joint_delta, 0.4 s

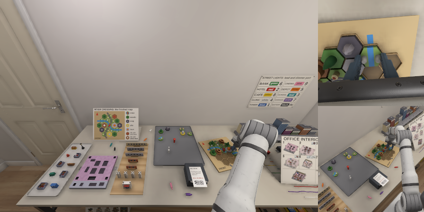R joints 42 59 69 0 52 34, 563 -455 40, 1 0 -100, -97 -23 -1, 38. Torso joints 493. Base. Camera 15 150 770, 87 0 -50, 0 -100 0

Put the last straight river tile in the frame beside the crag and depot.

R501503500500496499515 B500500500
